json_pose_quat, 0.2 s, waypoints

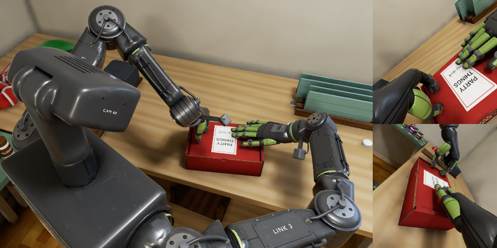R 536 -98 841, -3 19 -98, -21 96 19, 30, tips 55 104 74, 27 144 97, 4 155 100, -17 145 98, -40 123 85. L 436 68 888, 2 0 -100, -90 -44 -2, 26, tips 15 -27 124, 24 -68 125, 6 -68 125, -10 -40 66, -21 -39 60. Base. Camera -91 -365 1618, 51 48 -71, 67 -74 -2
{"right": {"position": [0.536, -0.098, 0.841], "rotation": [0.004, 0.105, -0.990, -0.096], "gripper": 0.030, "thumb": [0.055, 0.104, 0.074], "index": [0.027, 0.144, 0.097], "middle": [0.004, 0.155, 0.100], "ring": [-0.017, 0.145, 0.098], "little": [-0.040, 0.123, 0.085]}, "left": {"position": [0.436, 0.068, 0.888], "rotation": [0.008, -0.848, 0.529, -0.009], "gripper": 0.026, "thumb": [0.015, -0.027, 0.124], "index": [0.024, -0.068, 0.125], "middle": [0.006, -0.068, 0.125], "ring": [-0.010, -0.040, 0.066], "little": [-0.021, -0.039, 0.060]}, "base": [0.000, 0.000, 0.000]}

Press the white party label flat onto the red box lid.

{"right": {"position": [0.537, -0.101, 0.837], "rotation": [0.007, 0.103, -0.991, -0.087], "gripper": 0.027, "thumb": [0.056, 0.103, 0.074], "index": [0.026, 0.144, 0.096], "middle": [0.005, 0.149, 0.106], "ring": [-0.017, 0.145, 0.097]}, "left": {"position": [0.435, 0.068, 0.887], "rotation": [0.005, -0.848, 0.530, -0.003], "gripper": 0.028, "thumb": [0.015, -0.026, 0.124], "index": [0.024, -0.067, 0.125], "middle": [0.005, -0.070, 0.126], "little": [-0.021, -0.039, 0.059]}}
